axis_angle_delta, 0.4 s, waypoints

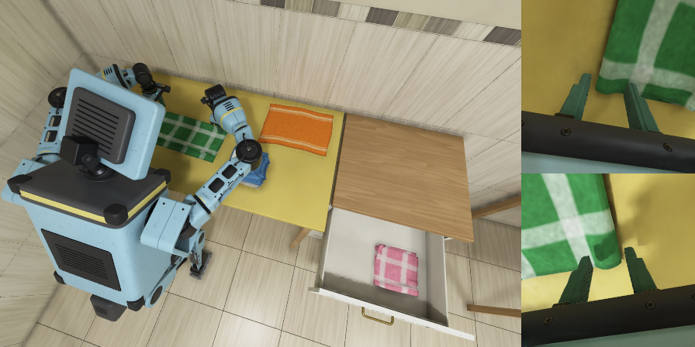R 598 -179 856, -4 -1 -100, 100 -6 -3, 41. L 619 174 855, -5 0 -100, -100 1 5, 43. Base. Camera -12 -560 1787, 41 13 -90, 29 -96 -1

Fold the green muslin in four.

right position: 0.1 0.1 -2.4; rotation: 0.25 -0.97 -0.08 0.2
left position: 0.0 0.0 -2.4; rotation: -0.35 -0.88 0.32 0.1
base: 0.0 0.0 0.0
